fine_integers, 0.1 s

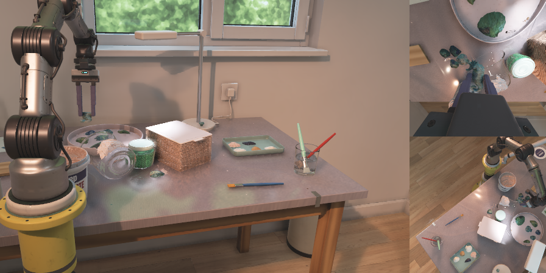R 390 254 182, -18 -13 -97, 61 -79 0, 28. Camera -459 -617 541, 83 43 -34, 47 -88 4
39003,25393,18228,28920,9807,-3336,2805

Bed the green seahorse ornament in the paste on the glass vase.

38341,22172,19227,27961,11701,-3262,2525
